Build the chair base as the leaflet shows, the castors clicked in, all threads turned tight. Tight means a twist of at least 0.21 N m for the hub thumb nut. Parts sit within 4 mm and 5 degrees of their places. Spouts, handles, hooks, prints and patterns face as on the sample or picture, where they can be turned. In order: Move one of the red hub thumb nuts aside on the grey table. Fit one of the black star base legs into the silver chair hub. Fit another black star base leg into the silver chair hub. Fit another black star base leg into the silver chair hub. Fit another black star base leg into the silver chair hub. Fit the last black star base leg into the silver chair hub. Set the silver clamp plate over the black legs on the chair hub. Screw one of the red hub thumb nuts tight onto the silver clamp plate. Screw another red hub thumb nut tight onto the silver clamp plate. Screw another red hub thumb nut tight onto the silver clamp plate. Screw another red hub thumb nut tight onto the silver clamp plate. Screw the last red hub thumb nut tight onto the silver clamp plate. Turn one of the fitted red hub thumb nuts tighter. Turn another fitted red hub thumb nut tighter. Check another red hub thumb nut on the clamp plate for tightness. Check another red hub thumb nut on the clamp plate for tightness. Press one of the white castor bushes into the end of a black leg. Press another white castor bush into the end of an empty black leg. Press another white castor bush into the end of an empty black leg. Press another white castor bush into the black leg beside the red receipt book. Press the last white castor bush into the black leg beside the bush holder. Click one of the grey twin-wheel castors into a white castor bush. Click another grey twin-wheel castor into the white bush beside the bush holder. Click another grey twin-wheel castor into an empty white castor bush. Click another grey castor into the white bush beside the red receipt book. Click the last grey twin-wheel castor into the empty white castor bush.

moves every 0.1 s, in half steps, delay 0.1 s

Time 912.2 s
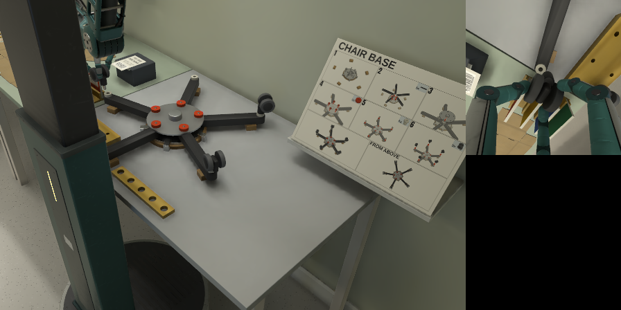C538 R392676588501600499438500421049t500469651i529517652m471517652e420619522

R499510513500468502500i475489489m525489489
R499506506500484502500i475489489m525489489
Ri475489489m525489489
Ri475489489m525489489
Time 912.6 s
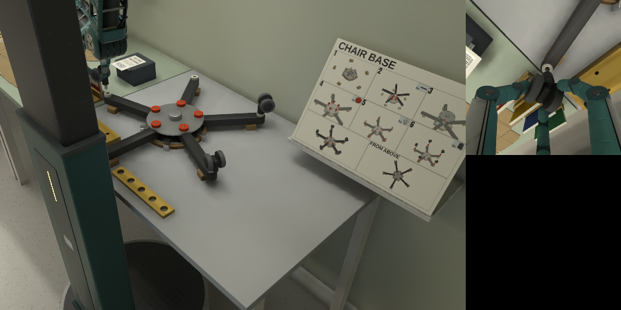C538 R391678590499600499455499410049t500469651i529517652m471517652e422620521

Ri475489489m525489489
Ri475489489m525489489
Ri475489489m525489489
Ri475489489m525489489
Ri475489489m525489489
R500500500i475489489m525489489
R503508497t500514495i475489489m525489489
R505516497i475490489m525489489
R505520497i474490489m525489489
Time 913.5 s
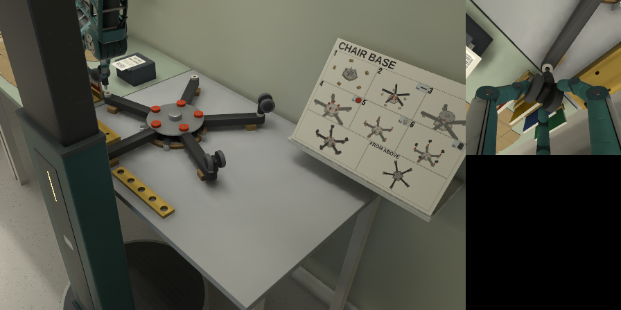C538 R391679590499600500455499411049t500469651i529517652m471517652e423620521

R502518500i474490489m525490489
R502516500i474490489m525490489
R500512500i474490489m525490489
Ri474490489m525490489
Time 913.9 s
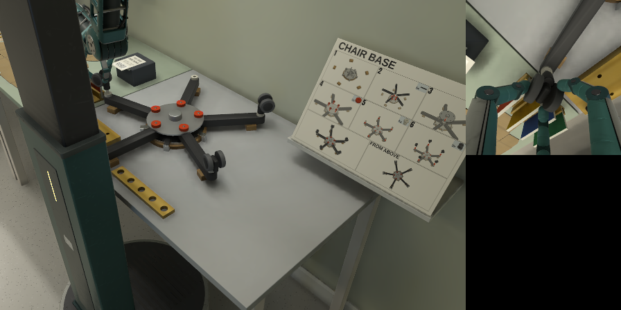C538 R392683590499600500455499411049t500469651i529517652m471517652e423620521

R500502500i474490489m525490489
Ri474490489m525490489
Ri474490489m526490489
Rt500518493i470487486m530487486
R498504498t500526488i461482477m538482477
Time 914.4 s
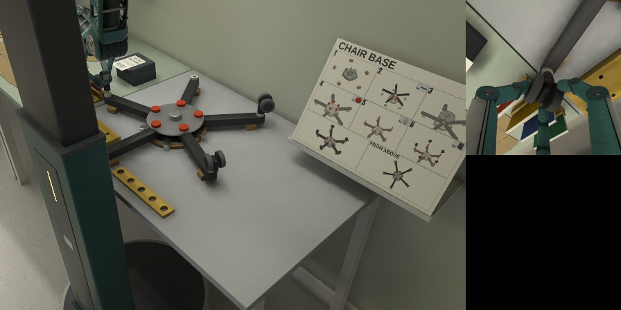C538 R392684590499600500455499411049t500469651i529517652m471517652e423620521

R497508495t500527487i460481476m540481476
R496508493i460481476m540481476
R496508493t500526488i460481476m540481476
R496506493i460481475m540481475
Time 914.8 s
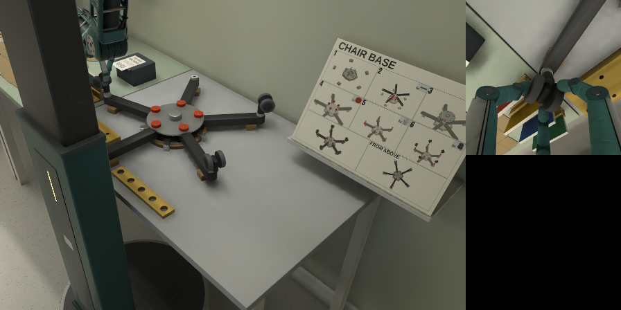C538 R392685589499600500455499411048t500470651i529517652m471517651e423620520

R497504495i460481475m540481475
R497500497i460481475m540481475
Ri460481476m540481476
Ri460481475m540481475
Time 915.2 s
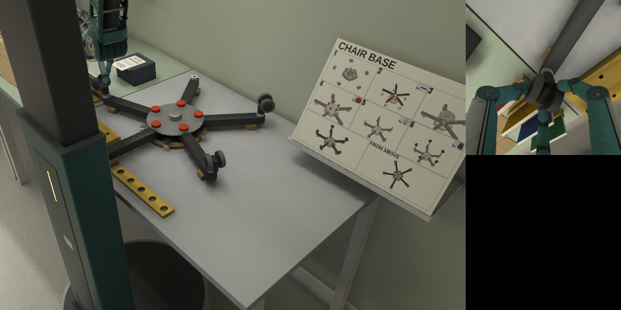C538 R391686588499600500455499411048t500470651i529517652m471517651e423620520

R500500500i460481475m540481475
Ri459481475m540481475
R500506500498500502500i459481475m540481475
R502514502497500503500t500525489i459481475m540482475
R502516500496500501500i459481475m540482475
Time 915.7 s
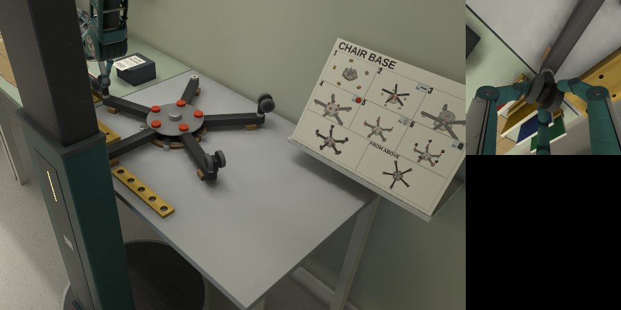C538 R391687588499600499455498411048t500470651i529517651m471517651e423620520

R503518495i459482476m540481475
R505524493496500499500i460482476m541481475
R505526493i459482476m541482475
R506528492t500527487i463478477m537479477
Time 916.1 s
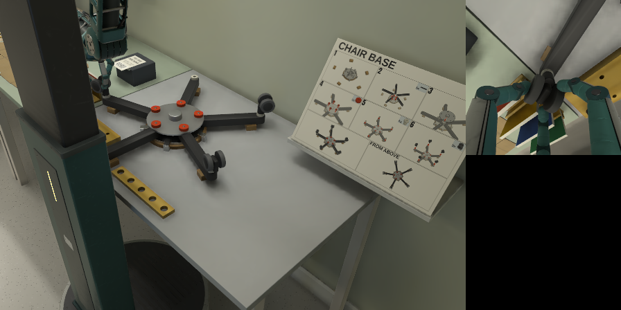C538 R391688588498600498455497411048t500470650i529517651m471517651e422620521

R505526493
R503516495498500498500
R502508498500500500500
R500500500
R498494500502500502500
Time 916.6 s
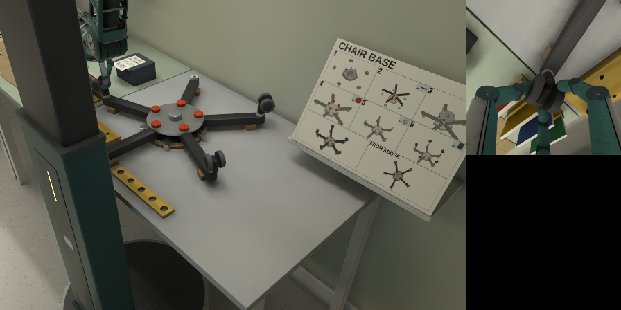C538 R391688588498600498455497411047t500471650i529517651m471517651e423620521

R498492502
hold
hold
R498496500t500514495i479488492m521488492
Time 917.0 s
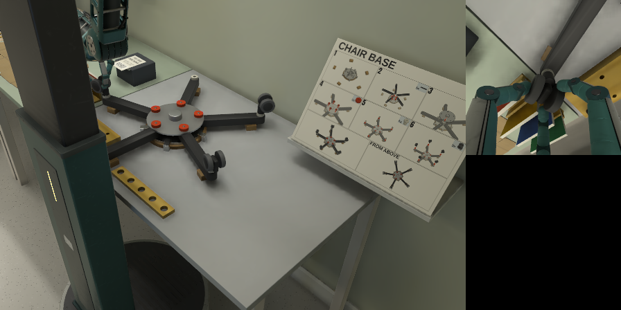C538 R391687588498600498455497411047t500471650i529517651m471517651e423620520

R500498500500500500500t500499500i499500500m501500500
R500500500i501500500m499500500
R500498500t500499500m499501500
R500484498t500499500i500500499m499501500
R499468496500502500500t500498500i501500500m498501500
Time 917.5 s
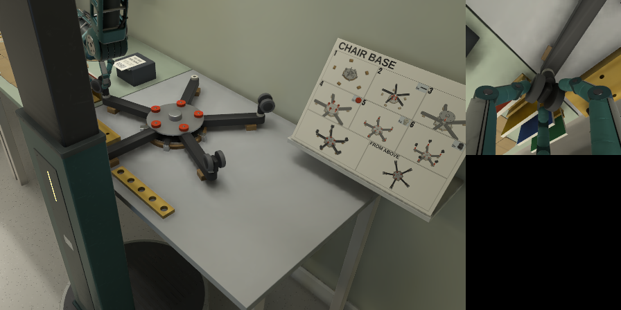C538 R391687588498600498455497411052t500469650i532518652m469518652e423620521

R491450486503518497500t500497500i502501500
R481444471505536497500i501501500
R470452459503552497500t500498500i501501500
R467470452502564500500t500497501m499501500
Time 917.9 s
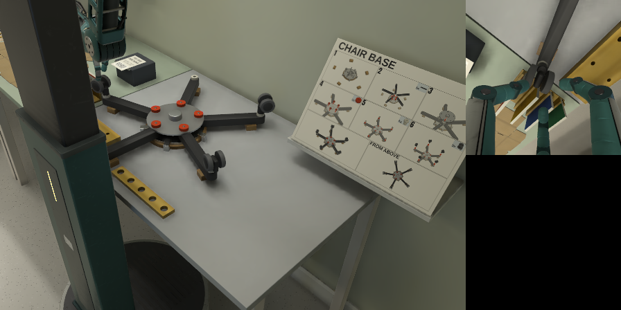C538 R388676584499600502440500420056t500466651i532519652m468519652e422620519

R467492452500568502500t500496501i502501500
R470508456499568506500t500496501i502501500m498501500
R475522463501568514500i501501501
R478530468502566518500
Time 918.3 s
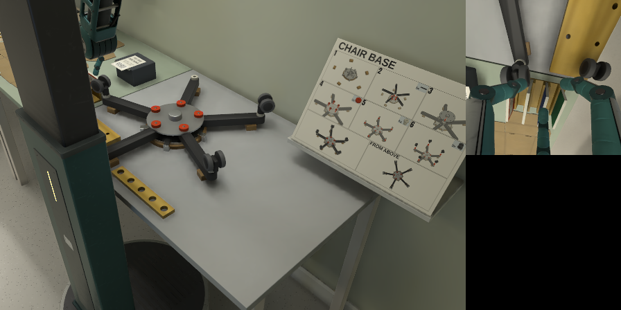C538 R381675575497600504409498458061t500461652i534520652m466520652e416619520

R484536473503564522500t500499501
R487536478506562525500
R490534482506564525500
R491528486503564524500
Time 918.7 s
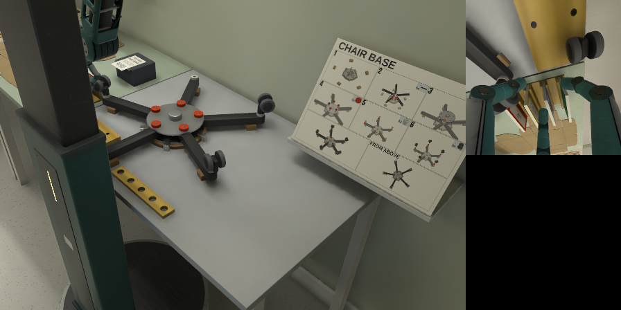C538 R377683569483598512402483503063t500460653i534520653m466520652e417619518

R493522487501566522500
R493516489500566520500
R494508491498568517500
R492504494495568515500
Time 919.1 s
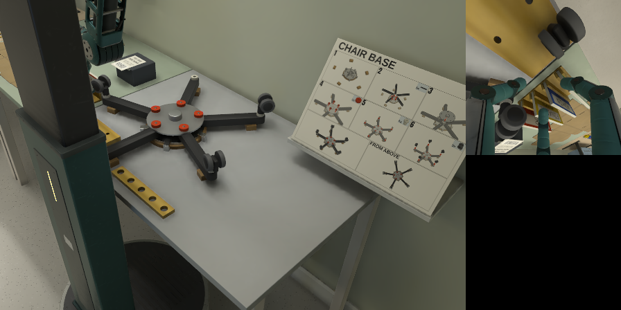C538 R376687567477594523418468548063t500460653i534520653m466520652e421621516

R495500495493566514500
R497494497490566512500
R498490500486566511500
R500488502484566510500
